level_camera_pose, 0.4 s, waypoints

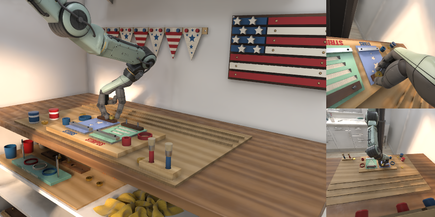R -199 314 1133, -3 100 1, -100 -4 2, 20, tips 20 35 149, 31 73 151, 8 75 150, -13 48 79. Base. Camera 380, 0 24 97, 100 -2 0
R450578533497600501400496502020t500500500i500500500m500500500r500500500 B500500500

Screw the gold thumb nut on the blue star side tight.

R450579533497600501402497521002t501518495i499492497m499493497r500500496
